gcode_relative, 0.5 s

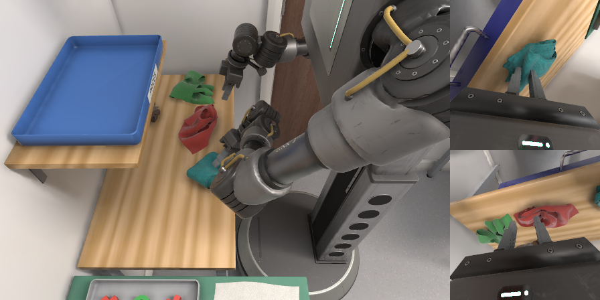R 325 -270 871, 30 0 -95, -1 100 0, 36. L 342 -23 794, 64 28 -72, 59 43 69, 17. Base. Camera 293 516 1557, 3 -61 -79, -100 -2 -2

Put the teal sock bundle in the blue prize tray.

T2 G91 G1 X1.7 Y2.8 Z7.1 A0.0 B0.0 C0.1 S26.3
